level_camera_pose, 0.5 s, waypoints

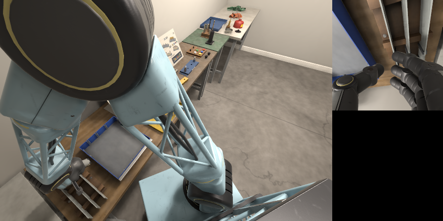R -419 685 193, -28 92 28, -76 -4 -65, 13, tips 0 -19 176, 30 17 178, 0 17 178, -30 17 178. Camera 822, 0 78 63, 100 0 0
R395671298472592528424496435013t500500500i500500500m500500500r500500500

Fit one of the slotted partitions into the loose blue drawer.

R382680277463591518447496415014i500501500m500501500r500501500
